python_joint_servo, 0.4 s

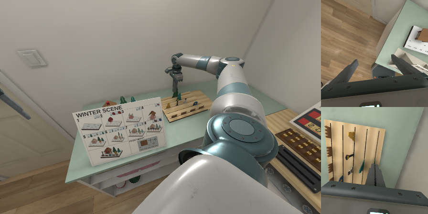R joints 81 76 -89 74 90 -82 -68, 539 -696 91, 0 0 -100, 91 -42 0, 2. L joints 104 27 -91 79 101 -98 58, 684 160 308, 0 1 -100, 9 -100 -1, 128. Torso joints 704. Base. Head -47 44. Camera 112 -63 633, 49 -52 -70, -73 -68 0
right.servo_j([1.421, 1.328, -1.561, 1.284, 1.576, -1.429, -1.184])
right.gripper.move(0.002)
left.servo_j([1.820, 0.476, -1.584, 1.387, 1.770, -1.713, 1.012])
left.gripper.move(0.128)
torso.move(0.704)
base.move(0.000, 0.000, 0.000)
head.move(-0.822, 0.769)

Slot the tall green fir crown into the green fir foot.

right.servo_j([1.509, 1.307, -1.506, 1.343, 1.551, -1.568, -0.920])
right.gripper.move(0.000)
left.servo_j([1.819, 0.476, -1.584, 1.387, 1.769, -1.713, 1.011])
head.move(-0.819, 0.769)
